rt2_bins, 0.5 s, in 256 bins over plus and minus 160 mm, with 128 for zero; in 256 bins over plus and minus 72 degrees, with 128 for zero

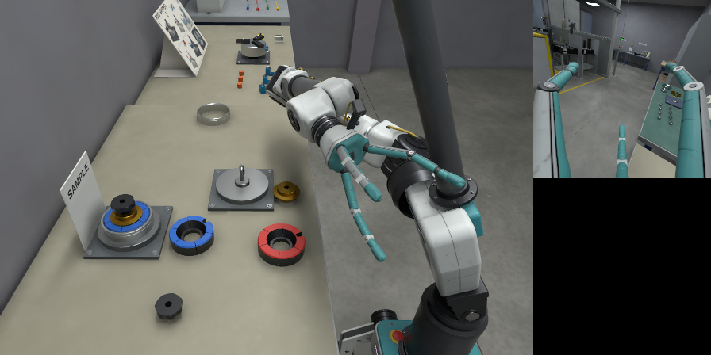R 286 177 291, -44 90 -8, 86 40 -31, 175, tips 0 -95 200, 82 48 200, -82 48 200. Base. Camera 484 612 693, 2 -79 -62, -100 -2 0

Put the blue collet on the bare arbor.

0 203 120 114 104 113 125 57 128 142 128 116 121 129 140 121 129 128 128 128
